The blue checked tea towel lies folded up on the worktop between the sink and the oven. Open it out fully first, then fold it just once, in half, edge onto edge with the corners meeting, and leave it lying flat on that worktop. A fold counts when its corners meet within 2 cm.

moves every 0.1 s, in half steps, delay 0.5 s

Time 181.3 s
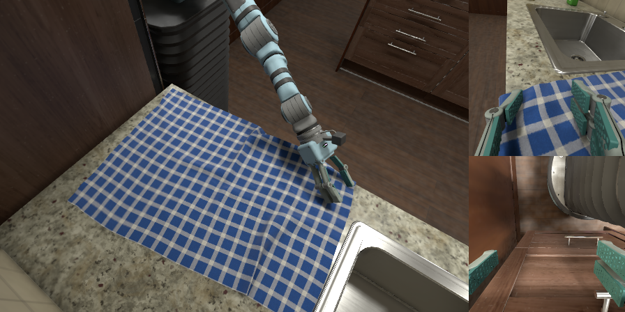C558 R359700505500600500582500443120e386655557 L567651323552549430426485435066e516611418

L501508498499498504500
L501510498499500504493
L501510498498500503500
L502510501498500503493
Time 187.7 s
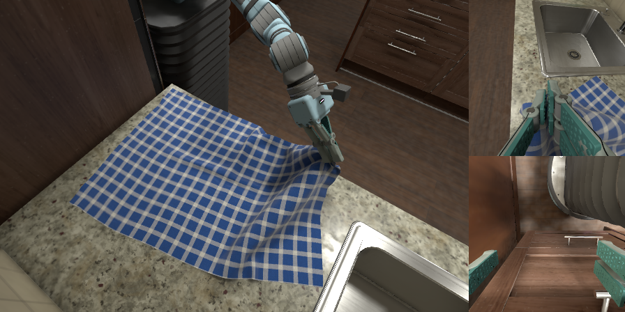C558 R359700505500600500582500443120e386655557 L552620329549565442433485427002e522602419

hold
hold
hold
hold
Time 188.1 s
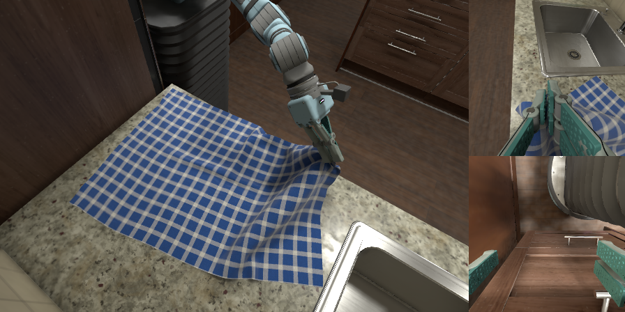C558 R359700505500600500582500443120e386655557 L552620329549565442433485427002e522602419

L471466517503500495500
L440434534505502489500
L426426543501504484500
L425432545497506481500
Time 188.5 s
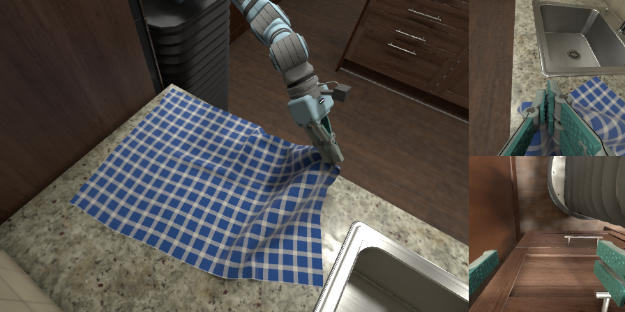C558 R359700505500600500582500443120e386655557 L552620329549565442433485427002e522602419

L427446545492506477500
L429456543486506475500
L429468543478506475500
L430478544475510480500
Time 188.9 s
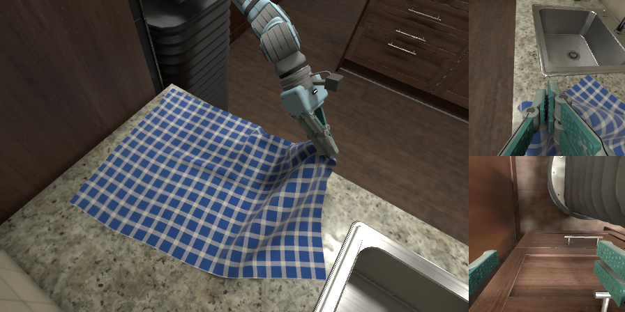C558 R359700505500600500582500443120e386655557 L544611333552563442432490428002e523602419

L427490549474512484500
L423498551476514486500
L416508554481514489500
L415518553489512492500
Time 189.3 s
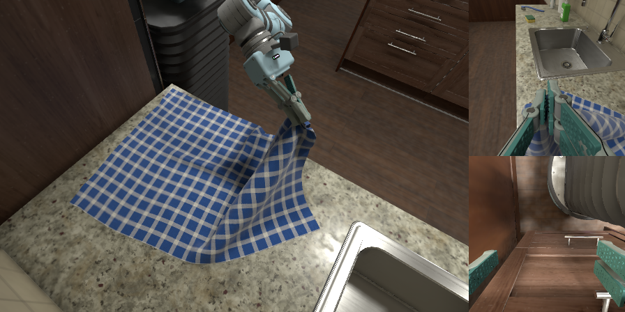C558 R359700505500600500582500443120e386655557 L528600343559547434427496432002e524606422

L415530553495508494500
L416540551501506496500
L420550549506510502500
L429552543507512507500
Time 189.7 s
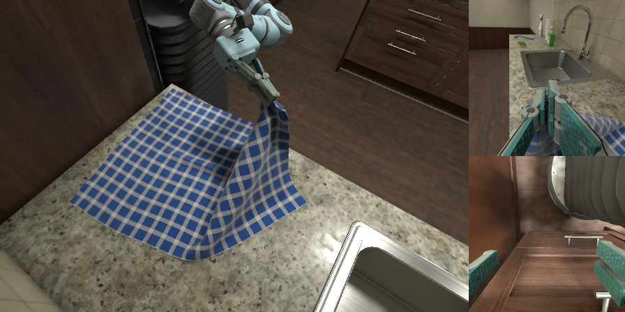C558 R359700505500600500582500443120e386655557 L511598353557526422420493440002e523615425

L457536526505508506500
L486514510
L499504502502502501500
hold
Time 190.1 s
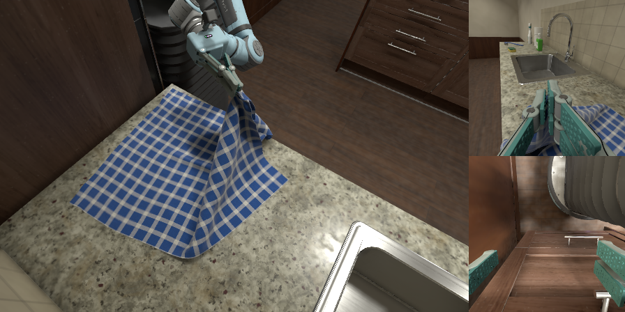C558 R359700505500600500582500443120e386655557 L494605364551523417416494446002e499638429

hold
hold
hold
hold
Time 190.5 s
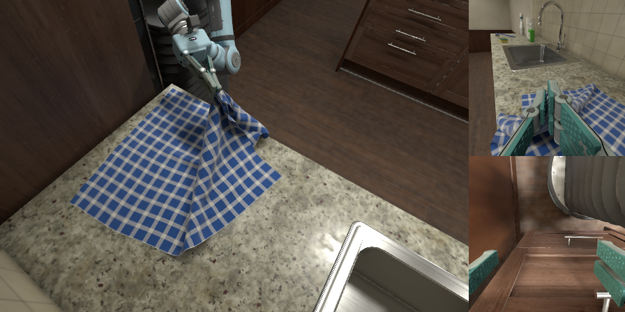C558 R359700505500600500582500443120e386655557 L486611369547527416414493450002e492643434

hold
hold
hold
hold
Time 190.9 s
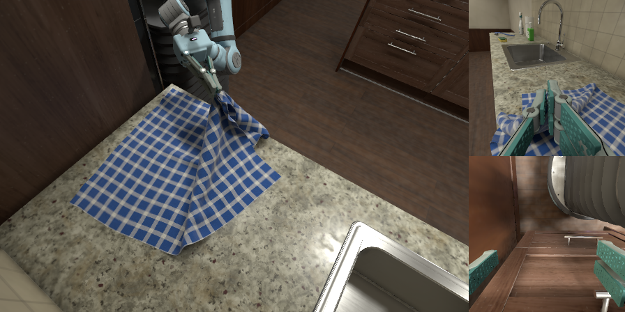C558 R359700505500600500582500443120e386655557 L486611369546527416413493450002e492643434

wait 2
L472528512505510511500
L447556524511520520500
L438564523514524525500
L441562515519522525500
L443562509521522527500
L447558502522522525500
L447556495524522524500
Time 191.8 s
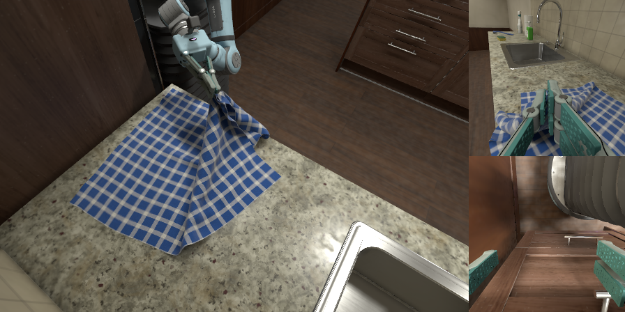C558 R359700505500600500582500443120e386655557 L482615371541531414412490454002e490647438

L451550490524520522500
L467534494516514516500
L487512501507506507500
hold
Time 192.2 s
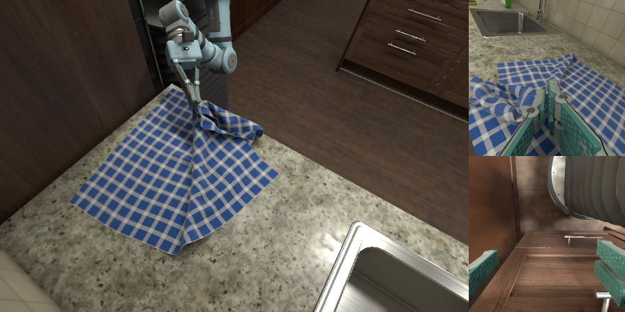C558 R359700505500600500582500443120e386655557 L470628374521547414408479466002e490649442

L500498500
hold
L498498499500502503500
L490490500506504512500
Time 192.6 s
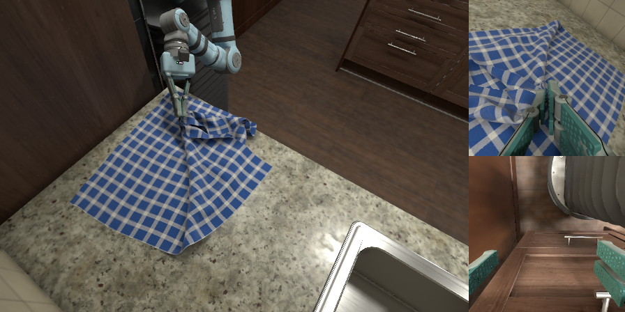C558 R359700505500600500582500443120e386655557 L462637372505560420408472473002e494647440

L482482505514508522500
L480478508518510527500
L479478510519510528500
L473478511521508529500
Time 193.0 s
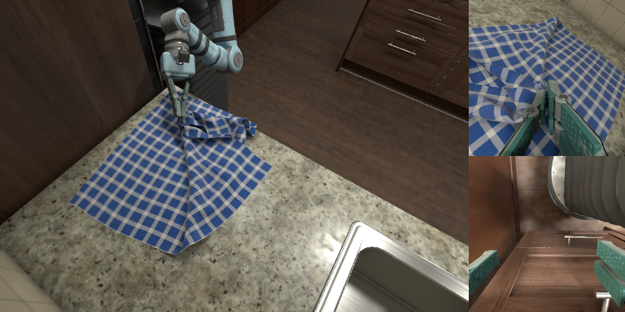C558 R359700505500600500582500443120e386655557 L462637372505560420408471473002e495646439

L466482513521508529500
L460490519519506528500
L458500522519506528500
L458518525518504527500
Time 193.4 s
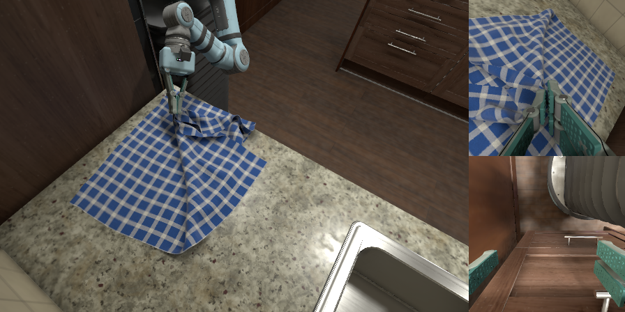C558 R359700505500600500582500443120e386655557 L459633373492567426412460474002e503637430

L460534523516502526500
L470548518514502522500
L482556512513500519500
L486560510513500519500
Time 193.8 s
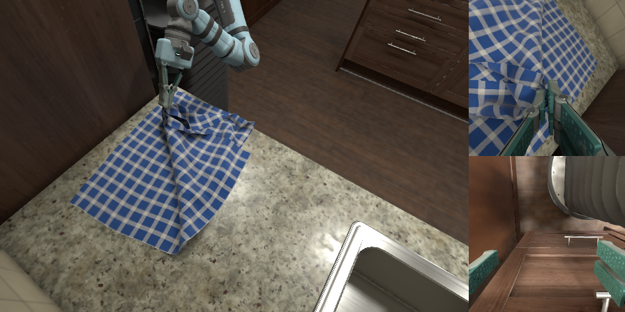C558 R359700505500600500582500443120e386655557 L452630376475573437420447471002e506632426

L490556508512500518500
L495534507506500512500
L499514504
hold
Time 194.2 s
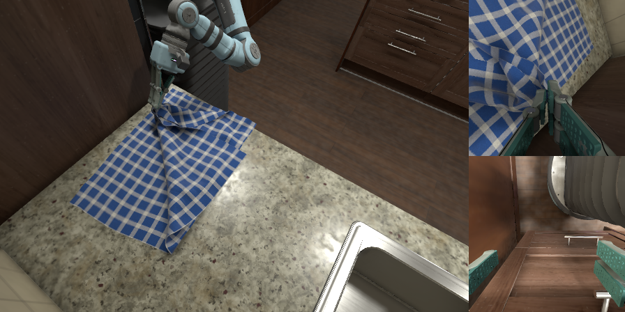C558 R359700505500600500582500443120e386655557 L445638380462574445429438466001e509635431

L500500500
hold
hold
L501502498500500500528
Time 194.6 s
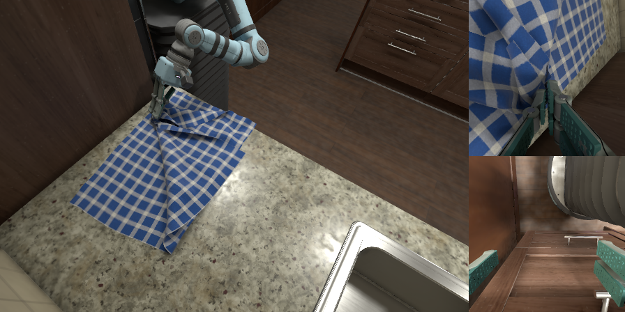C558 R359700505500600500582500443120e386655557 L443648382454573450436433461001e515635436

L504504498500500500532
L506498499
L505488503503498500525
L505470506513492502500
L507456507524484504500
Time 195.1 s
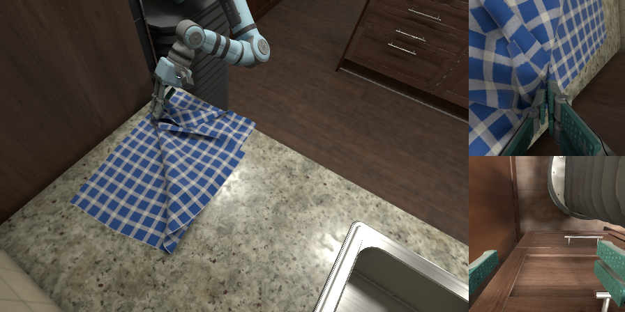C558 R359700505500600500582500443120e386655557 L443648382454573450436434461001e515635436

L510446507528478505500
L512446504525474506500
L521452498524472507500
L531460490523472509500
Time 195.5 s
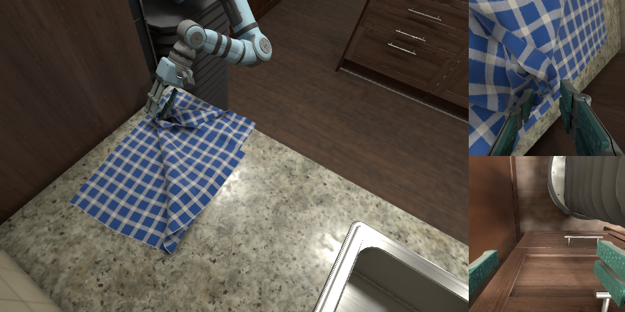C558 R359700505500600500582500443120e386655557 L444646382455574451436434459036e516633434

L541468480524472507500
L546476473524474504500
L547480472522474503500
L549480471523472502500
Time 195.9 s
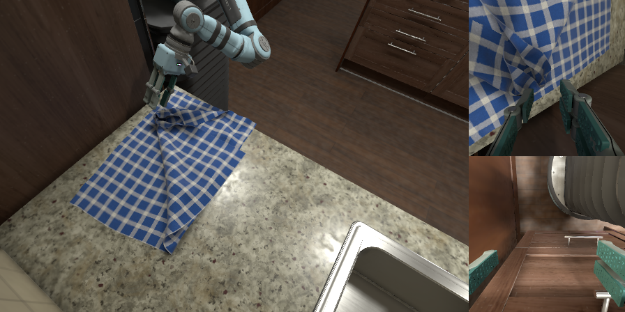C558 R359700505500600500582500443120e386655557 L446635383459581458448441438036e513625425

L548480473522470503500
L551478472519468504500
L555480470517468504500
L549482471514470505500
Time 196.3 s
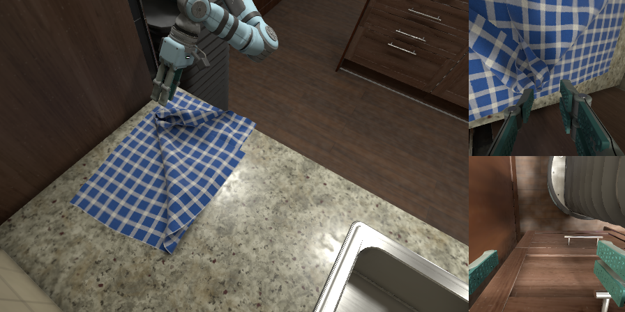C558 R359700505500600500582500443120e386655557 L456629378463587466467454418036e519615422

L531488483508480503500
L512496494
L500500500498498499500
hold
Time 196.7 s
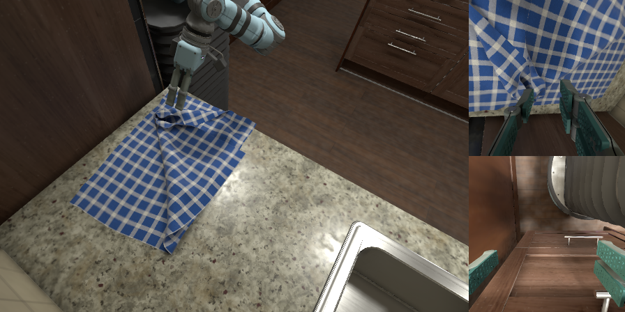C558 R359700505500600500582500443120e386655557 L466625373467590472485466407036e522608421

hold
L508502496500486500504
L515506489501470498500
L518506488501462498500
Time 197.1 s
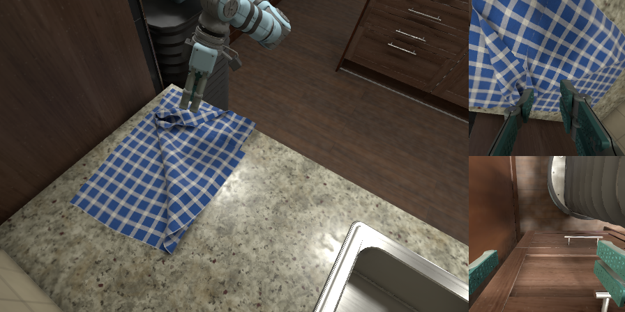C558 R359700505500600500582500443120e386655557 L472623369468591473497471404036e523605421

L515506489501462498500
L518506488498462499500
L516506487497464500500
L518506488497464500500
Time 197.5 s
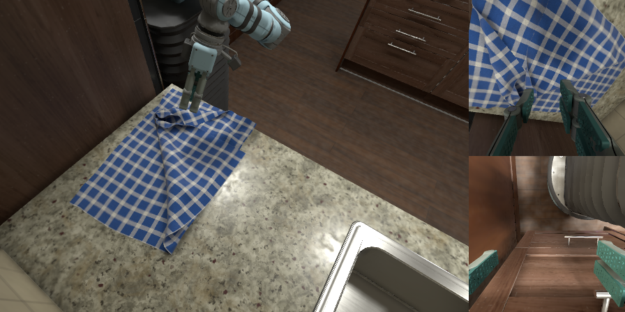C558 R359700505500600500582500443120e386655557 L472623369471591471504470405040e523606421

L518506488497464500500
L517506490496464502500
L515508489496464502500
L517506490495464504500
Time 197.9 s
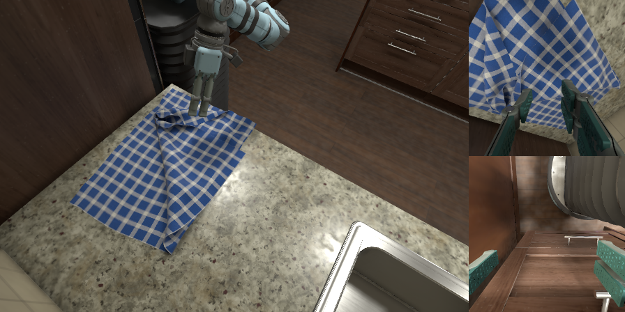C558 R359700505500600500582500443120e386655557 L476624366480591464530470409040e523607421

L518506488495464504500
L518506488492464504500
L515508489492464504500
L517508490491464506500
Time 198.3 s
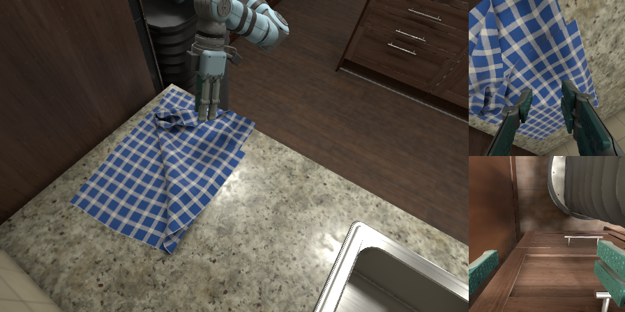C558 R359700505500600500582500443120e386655557 L480626364490590458554469421040e522609421

L518506488489464505500
L518506488489466505500
L518508488488466506500
L517508490487466508500
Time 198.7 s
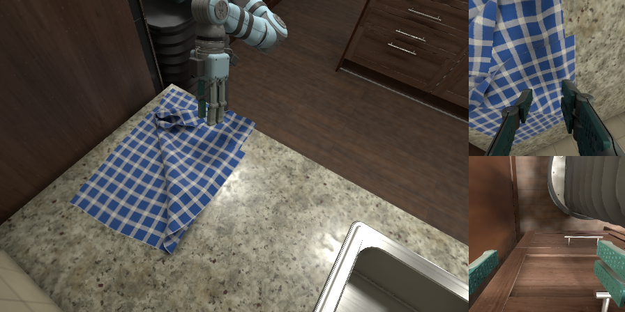C558 R359700505500600500582500443120e386655557 L483627361499588452573468440040e522611422

L515506489487466508500
L515506489484468509500
L518506488483468507500
L518508488484468506500
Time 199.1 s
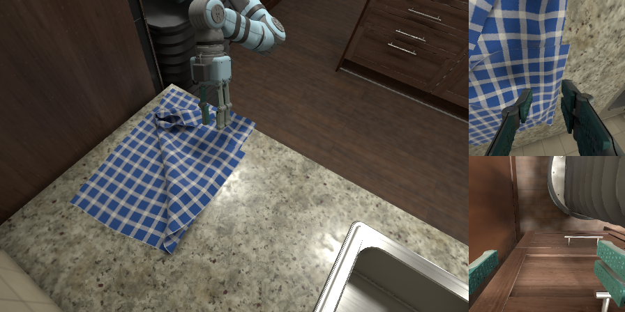C558 R359700505500600500582500443120e386655557 L487629358508584447588469464040e521613422

L515508489484468506500
L515508489481468506500
L515508489483468507500
L518508488487468508500
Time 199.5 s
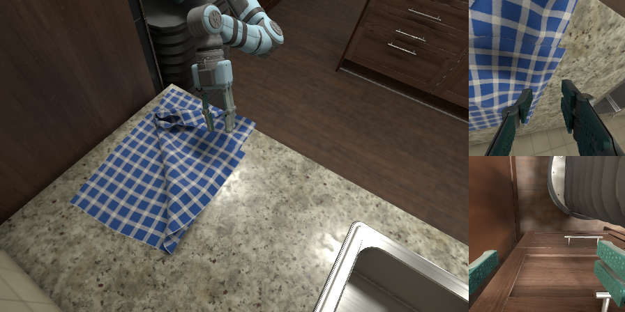C558 R359700505500600500582500443120e386655557 L491631356517579441595472490040e521616424

L519506487489468509500
L518508485489466512500
L516508487491466513500
L515508489491468516500
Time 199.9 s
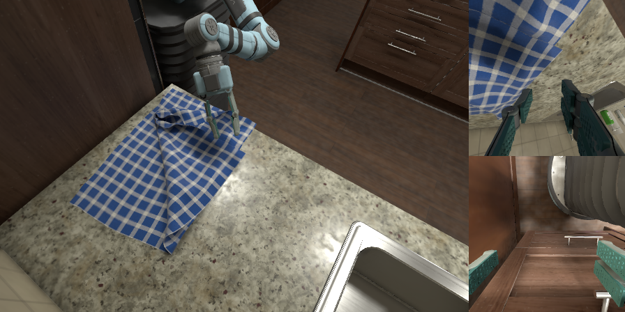C558 R359700505500600500582500443120e386655557 L495633353529572437596479519040e517621424

L514510490494470515500
L514518490500474507500
L510526490507478497500
L506542492515484489500
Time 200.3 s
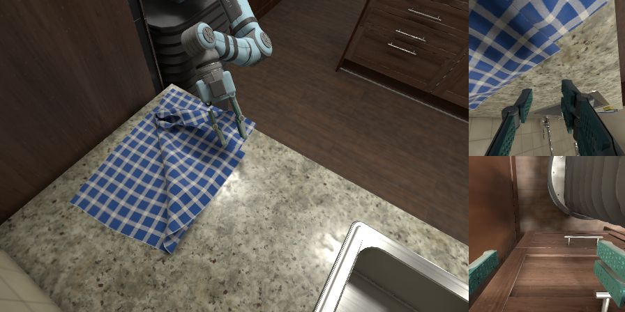C558 R359700505500600500582500443120e386655557 L498634350537570439590488541040e511624423

L501554496520488485500
L496538499512494489500
hold
hold
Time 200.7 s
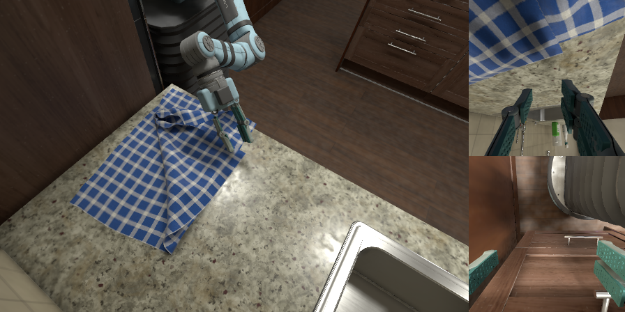C558 R359700505500600500582500443120e386655557 L502637348544572446581495559040e505626421

hold
L500510500
L498520499
L498524499
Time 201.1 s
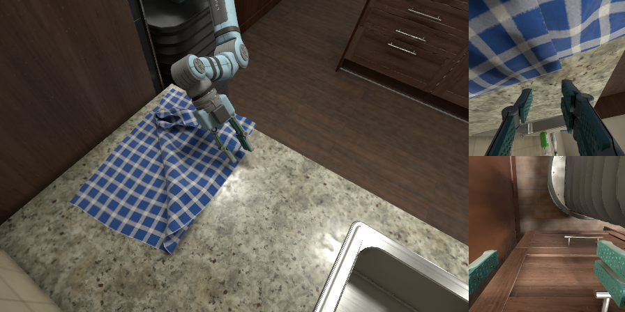C558 R359700505500600500582500443120e386655557 L502646347553573458575483564040e496629420

L497522500
L497514500
L500508500501502498500
L500506500
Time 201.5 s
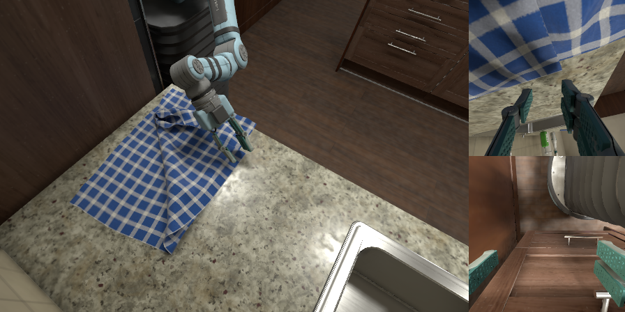C558 R359700505500600500582500443120e386655557 L502647347553573457575483564040e496630420

hold
hold
L501506498502500501500
hold
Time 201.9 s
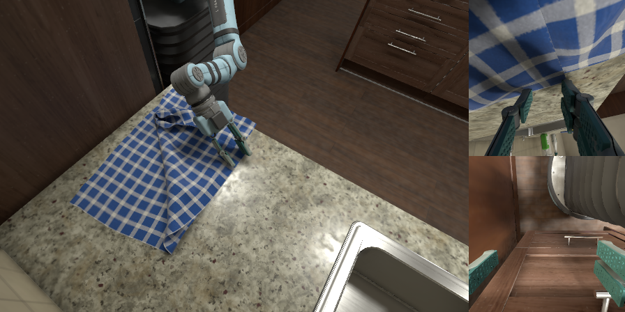C558 R359700505500600500582500443120e386655557 L501651347553573457575483564040e496631421

L502506501502500501500
hold
hold
hold
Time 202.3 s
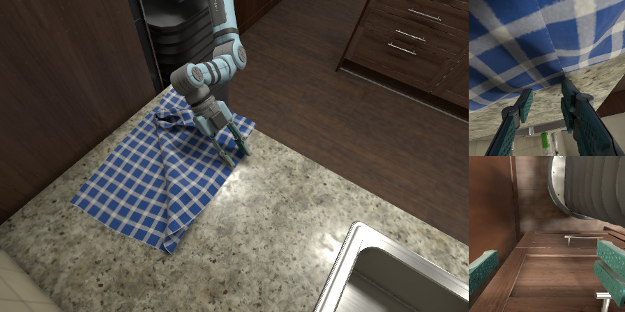C558 R359700505500600500582500443120e386655557 L501651347553573457575483563040e496631422

L501508498503500500493
L501508498505498496500
L501508498508498496490
L501508498508500496492
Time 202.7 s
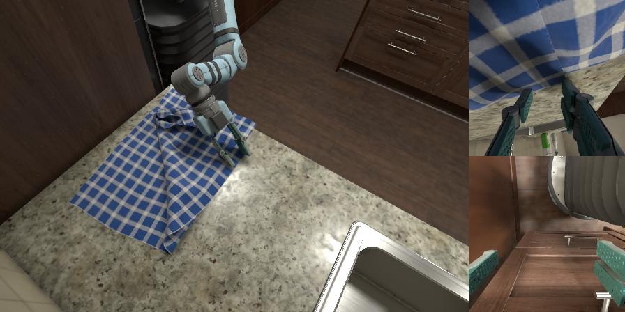C558 R359700505500600500582500443120e386655557 L501651347553573457575483564040e496631422

L501508498507500493490
L501508498509500491500
L501508496510500490490
L500508497512500486500
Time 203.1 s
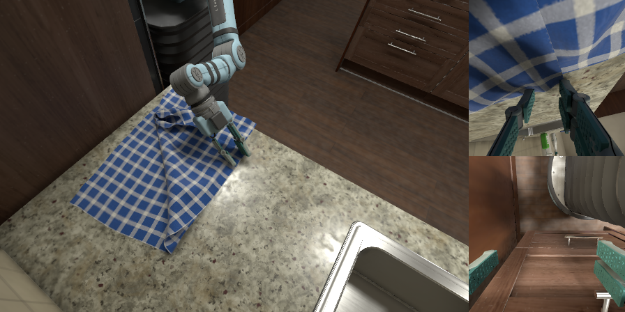C558 R359700505500600500582500443120e386655557 L501651347555573459574480564030e494631421

L498508496514500488493
L498508496514500488494
L500510497510502490500
hold
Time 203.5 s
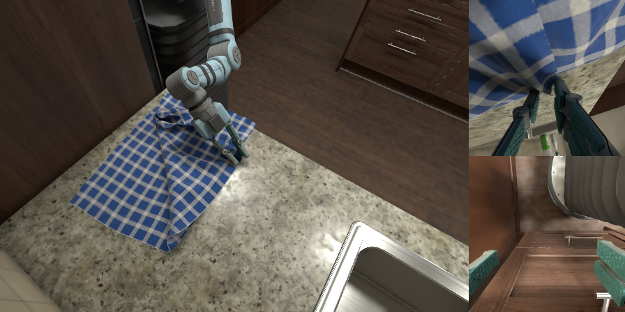C558 R359700505500600500582500443120e386655557 L502651347561571464572470562012e490630420

L503508500
hold
L503508500500500500490
hold
